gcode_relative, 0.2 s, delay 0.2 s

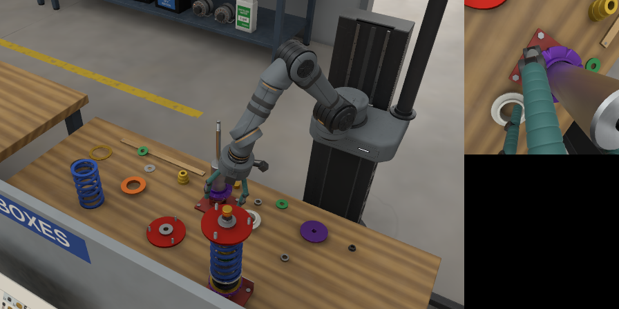R 480 -233 75, -5 -24 -97, -22 -94 24, 107. Base. Camera 1413 295 1159, -67 -36 -65, -49 87 2

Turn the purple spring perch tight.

G91 G1 X7.9 Y-5.9 Z-0.8 A-0.3 B-0.2 C-20.0 S103.1
